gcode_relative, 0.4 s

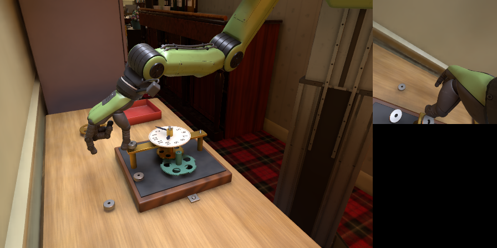R 587 -358 108, 0 0 -100, 84 -54 0, 34, tips 17 16 124, 15 85 125, 6 43 74, -10 40 67. Base. Camera 869 114 430, -69 -57 -44, -64 77 1

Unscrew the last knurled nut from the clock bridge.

G91 G1 X-7.2 Y13.7 Z0.5 A0.0 B0.0 C1.5 S44.1
M100 (thumb) -0.5 -5.0 0.1
